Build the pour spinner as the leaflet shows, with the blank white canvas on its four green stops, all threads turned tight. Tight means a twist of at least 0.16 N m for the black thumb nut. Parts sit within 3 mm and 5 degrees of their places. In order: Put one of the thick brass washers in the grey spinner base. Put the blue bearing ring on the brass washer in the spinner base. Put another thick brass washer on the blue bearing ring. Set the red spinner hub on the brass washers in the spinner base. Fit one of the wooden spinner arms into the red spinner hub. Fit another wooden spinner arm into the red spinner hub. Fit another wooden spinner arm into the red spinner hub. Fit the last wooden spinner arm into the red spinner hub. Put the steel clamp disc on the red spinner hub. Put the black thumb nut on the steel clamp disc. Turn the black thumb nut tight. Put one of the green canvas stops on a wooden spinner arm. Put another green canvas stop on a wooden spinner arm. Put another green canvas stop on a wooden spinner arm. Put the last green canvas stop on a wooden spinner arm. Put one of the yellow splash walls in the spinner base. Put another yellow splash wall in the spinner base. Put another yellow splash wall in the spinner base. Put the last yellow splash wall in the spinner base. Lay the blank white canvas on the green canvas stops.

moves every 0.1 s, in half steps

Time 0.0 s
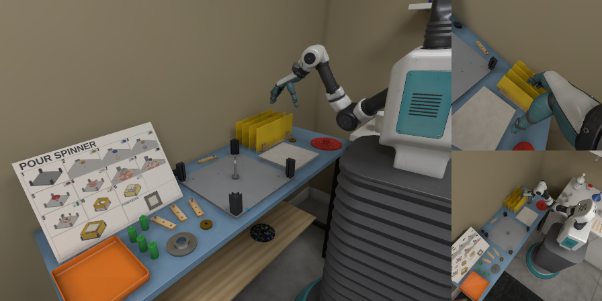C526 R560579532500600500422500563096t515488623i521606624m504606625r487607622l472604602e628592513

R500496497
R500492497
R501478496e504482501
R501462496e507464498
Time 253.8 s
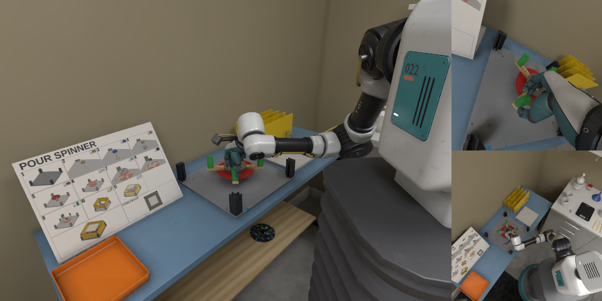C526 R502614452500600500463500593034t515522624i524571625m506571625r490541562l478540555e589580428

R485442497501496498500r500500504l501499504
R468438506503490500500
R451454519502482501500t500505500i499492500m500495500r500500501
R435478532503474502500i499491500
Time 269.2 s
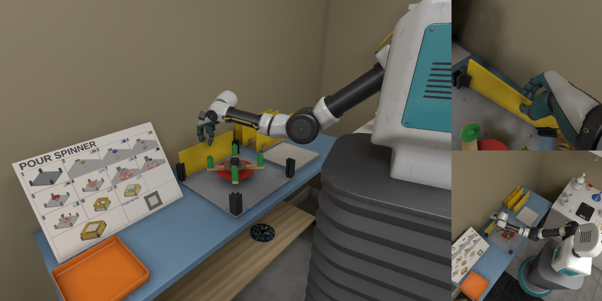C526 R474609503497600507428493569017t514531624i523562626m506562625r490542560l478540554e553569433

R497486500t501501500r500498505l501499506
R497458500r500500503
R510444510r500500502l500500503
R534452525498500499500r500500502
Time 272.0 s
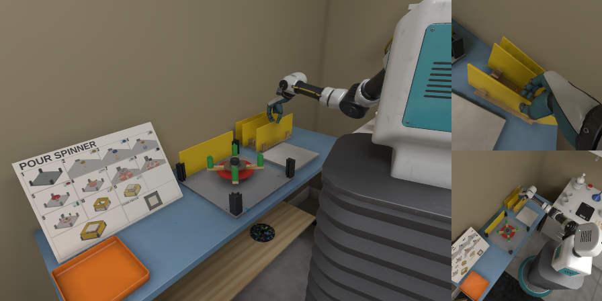C526 R556609559503600497430504572015t515532624i523562626m506562625r490541566l479539560e609563473

R495518496
R495506496
hold
R498500496t500504500i500494500m500495500
hold
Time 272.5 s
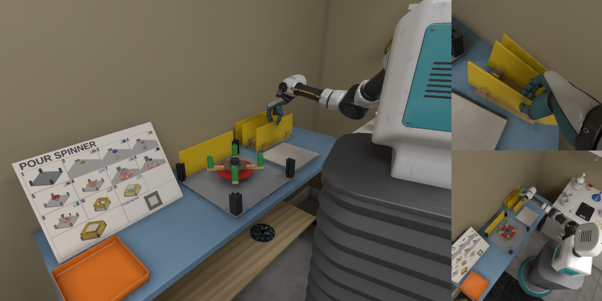C526 R555611559503600497430504572015t515532624i523562626m506562625r490541566l479539560e609564472

Ri500494500m500495500
Rt500504501i500494500m500495500
Ri500494500m500495500
Rt500504500m500495500
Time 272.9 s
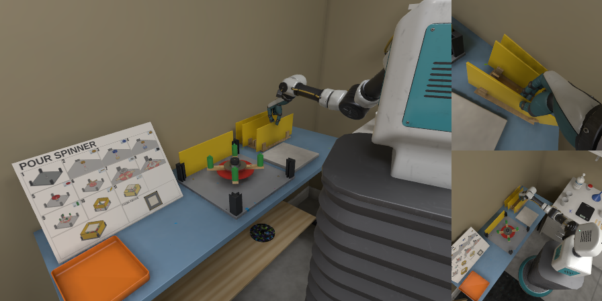C526 R556611559503600497430504572003t515536625i524554626m506555626r490541566l479539560e609564472

Rt500504498i500497498m500499499
Rt501510496i499495498m500497498r500500498l500501498
Rt501516494i498493497m500495497r500500497l501500497
Ri498492497m499495497
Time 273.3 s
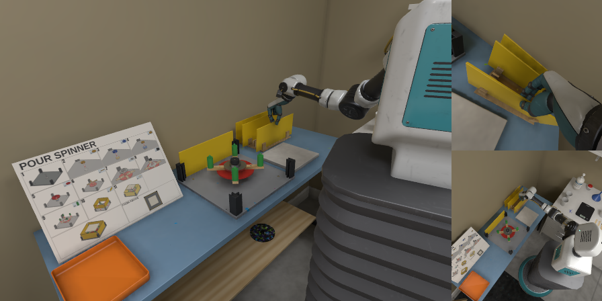C526 R556611559503600497430504572001t516538624i524553626m507554625r490541564l479539558e609564472

Rt501515495i498491497m499494497r500500497l501500497
Ri498491496r500500497
Rl500500498
Rr500500497l500500498
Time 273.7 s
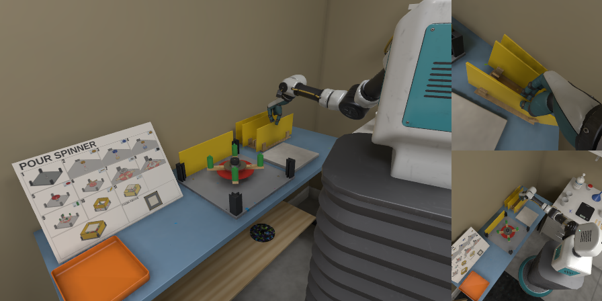C526 R556611559503600497430504572000t515538624i524553626m506553625r490541561l479539555e609564472

hold
Rr500501497l500501498
hold
R498498496
Rr499501498l500501498
R498498496
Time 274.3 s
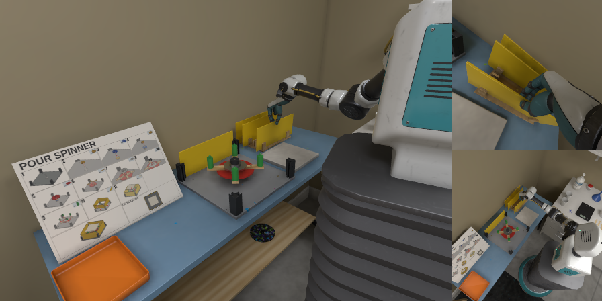C526 R556610559503600497430504572000t515538624i524553626m506553625r490542557l479540552e609564472

hold
hold
hold
R495462496
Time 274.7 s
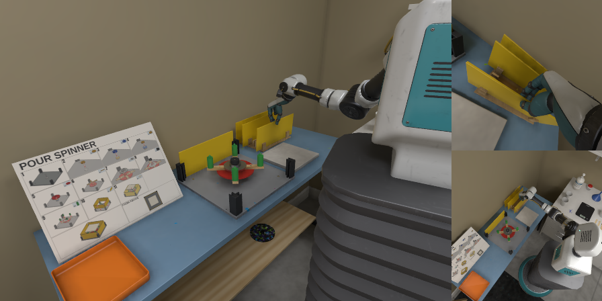C526 R556610559503600497431504572000t515538624i524553626m506553625r490542556l478541551e609564472

R496424495
R496398492500496500500
R493400485498490499500
R484420471500478500500
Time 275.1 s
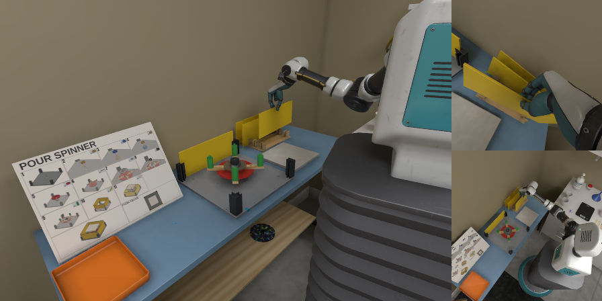C526 R555590557503600498427504568000t515538624i524553625m506554625r490542556l478541551e613558476

R477446456500468500500
R475474450500462497500
R476490448500460497500
R474498447500462500500t503515495i497491497r500501500l500501500
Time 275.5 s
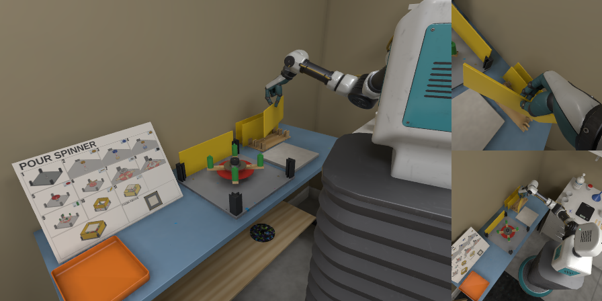C526 R552584548504600499413504549000t515538624i524553625m506554625r490542556l478541551e618556477

R476500448500462500500
R475502450501460498500
R475500450501460498500
R473502448498462499500
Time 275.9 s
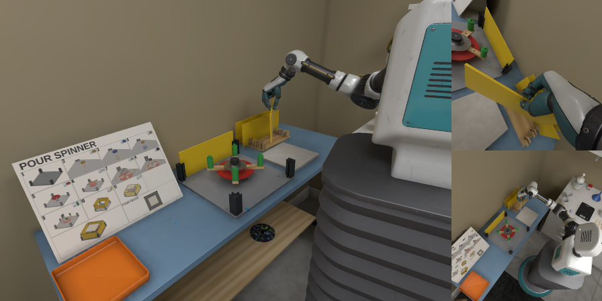C526 R547584536504600502402504519000t515538624i523553626m506554625r490543556l478542551e620556477

R473502448498462499500
R473502448500460500500
R474500447501460498500
R476500448501460498500
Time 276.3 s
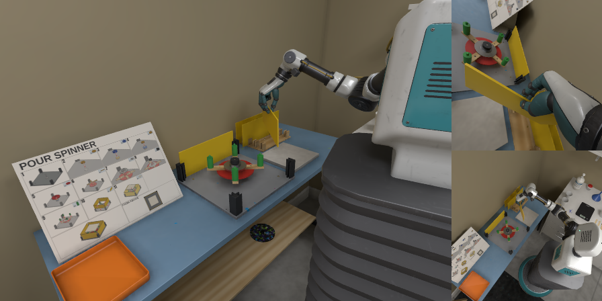C526 R543584526504600504401504491000t515538624i523553626m506554625r490543556l478542551e618558476

R473500448500460500500
R475500450500462500500
R475502450500462500500
R476502448500462500500
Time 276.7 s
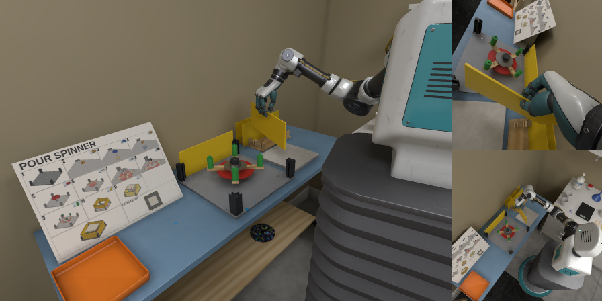C526 R538584515502600506407504463000t515538624i523553626m506554625r490543556l478542551e613561474

R475502450500462500500
R475500450501462498500
R475500450501462498500
R477502454500464500500
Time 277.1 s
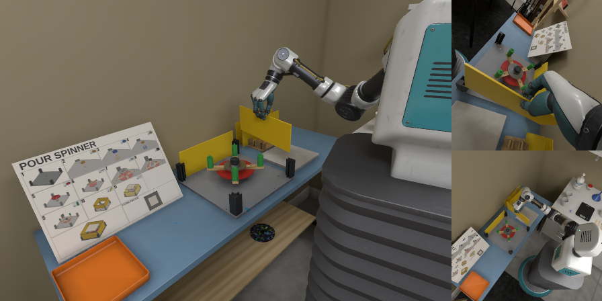C526 R534584505501600507421505439000t515538624i523553626m506554625r490543556l478542551e605565472

R481502461500470500500
R486500478500482500500
R491500491
hold
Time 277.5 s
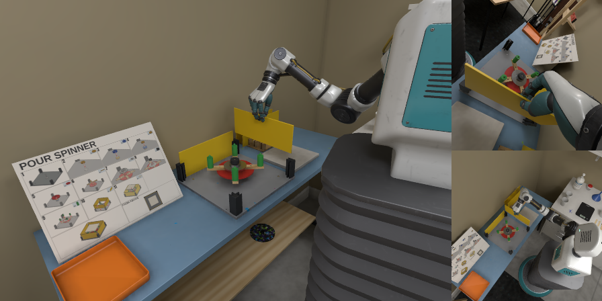C526 R532584501499600507428504431000t515538624i523553626m506554625r490543556l478542551e601566470

hold
hold
hold
R493504500
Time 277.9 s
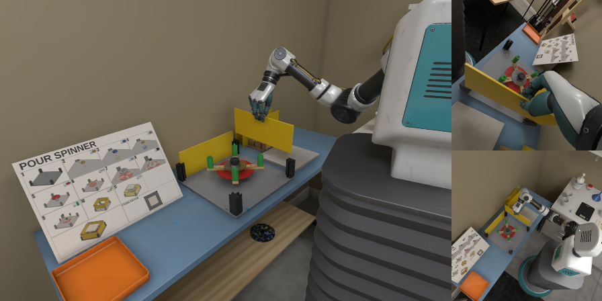C526 R532584501499600507428504431000t515538624i523553626m506554625r490543556l478542551e601566470

hold
R494504501
hold
hold
R496508502496500502500
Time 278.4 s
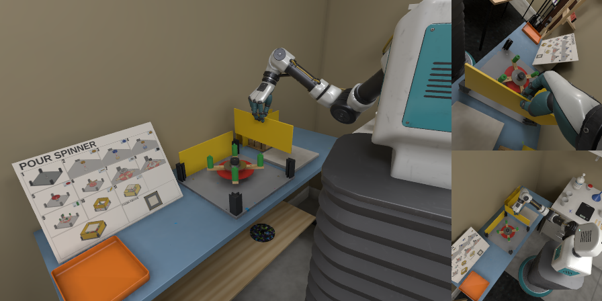C526 R532584501499600507428504431000t515538624i523553626m506554625r490543556l478542551e601566470

R496516505492502507500
R496522505492502507500
R496520502495502504500
hold
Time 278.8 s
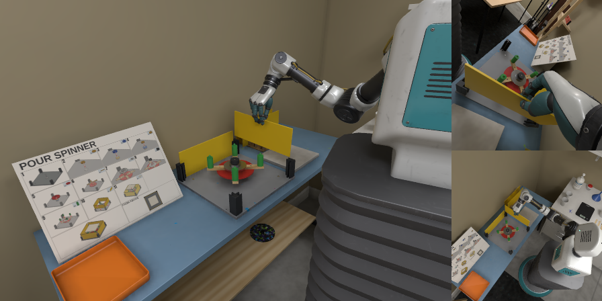C526 R532588502496600502427498432000t515538624i523553626m506554625r490543556l478542551e604566470

R496504499
hold
hold
R497506498
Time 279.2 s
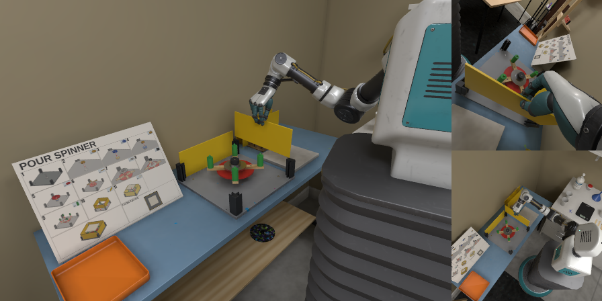C526 R532588502495600502427498432000t515538624i523553626m506554625r490543556l478542551e604566470

R495510496
R495514496
R494514498
R498510496
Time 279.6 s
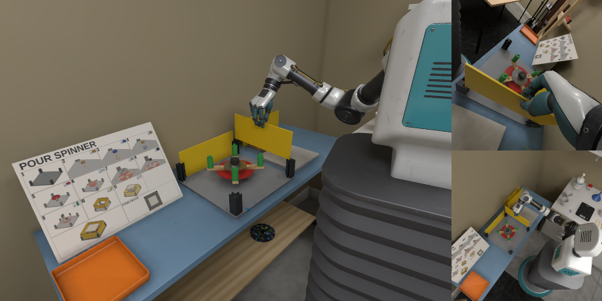C526 R532591501495600502427498432000t515538624i523553626m506554625r490543556l478542551e604567469

R501506491
R502504494
R498506499
R494510501i498490496m500495498
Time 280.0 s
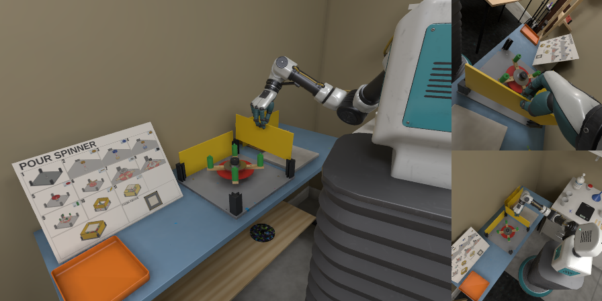C526 R533592501495600502427498432000t515538624i523553626m506554625r490543556l478542551e606567469

R493518500498500499500
R492520501497500498500
R492520501
R493514500
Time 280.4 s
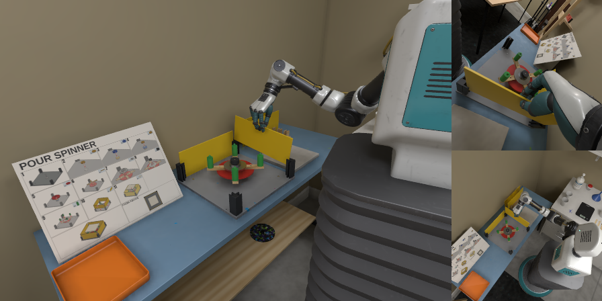C526 R533595501496600501426497432000t515538624i524553626m506554625r490543556l478542551e604568468

hold
hold
hold
hold
R496496499
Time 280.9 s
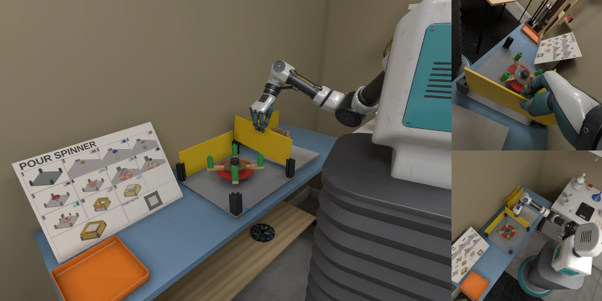C526 R533596501496600501426498432000t515538624i524553626m506554625r490543556l478542551e604569468

R496492499500500497500
R496482499493500492500
R496476499488502489500
R496482499491502491500
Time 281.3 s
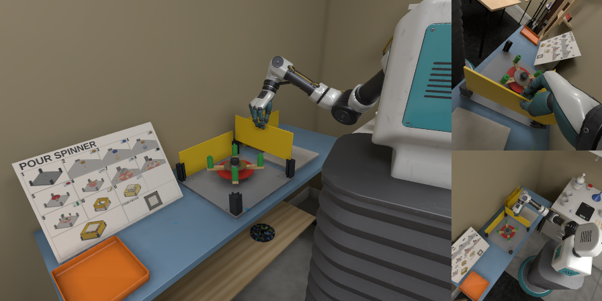C526 R533591501501600496426498433000t515538624i524553626m506554625r490543556l478542551e601567469

R497496498496500495500
R497504498498500496500
hold
R496510499
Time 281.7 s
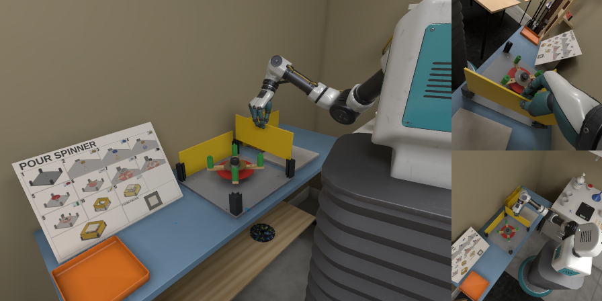C526 R533592501503600495425498433000t515538624i524553626m506554625r490543556l478542551e600567469

R494518501
R493522500498500499500
R493520500
R496512499500500497500
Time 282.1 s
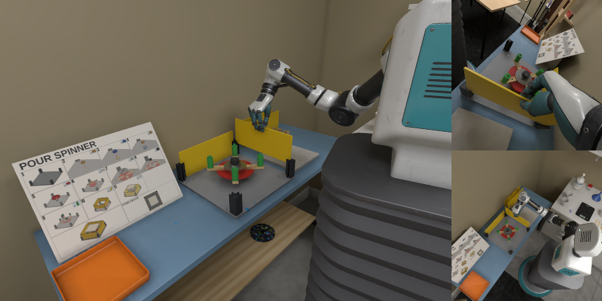C526 R532596501503600494425498433000t515538624i524553626m506554625r490543556l478542551e599568468

hold
hold
hold
R496502499
R494510501497500498500
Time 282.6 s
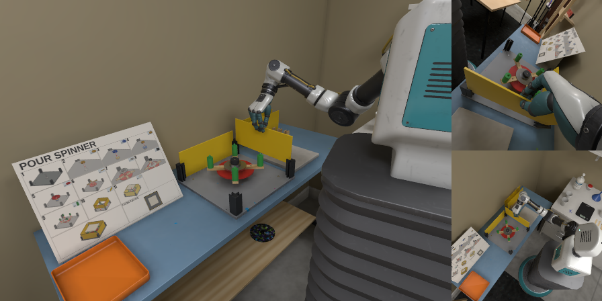C526 R533596501504600494425499434000t515538624i524553626m506554625r490543556l478542551e598568468

R493522502495500496500
R493540502495500496500
R494554501
R496556499
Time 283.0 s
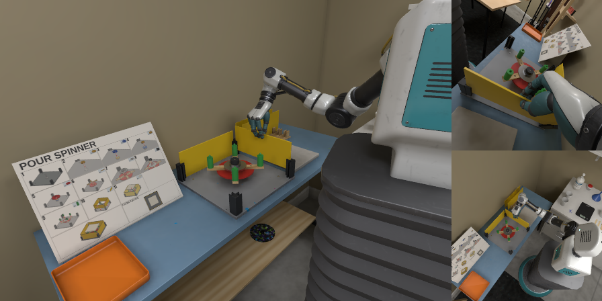C526 R532605502505599491425498434000t515538624i524553626m506554625r490543556l478542551e596569466

R497546498
R497528498
R498514499
hold
